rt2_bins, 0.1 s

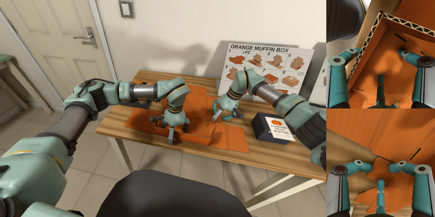R 627 -141 6, 1 19 -98, 3 98 19, 41, tips 0 -29 133, 24 14 133, -24 14 133. L 474 64 16, 3 -1 -100, 49 87 1, 90, tips 0 53 147, 46 -26 146, -46 -26 146. Base. Head 14 44. Camera 101 19 523, 70 18 -69, 24 -97 0

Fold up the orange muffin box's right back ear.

0 128 128 128 128 128 128 186 128 129 127 128 128 128 128 128 128 128 128 128 128 128 128 80 128 128 128 128 128 128 128 128 128 128 128 128 128 128
